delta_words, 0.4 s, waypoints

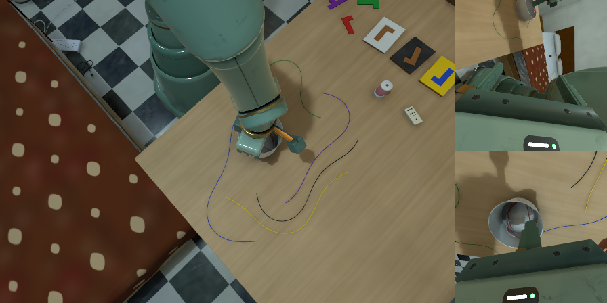R 23 593 181, 1 100 -1, -37 0 -93, 0. L 135 475 629, -55 43 -71, -63 -78 1, 110. Camera 666, -7 96 26, 100 8 0

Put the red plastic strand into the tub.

R left 1 L right 0
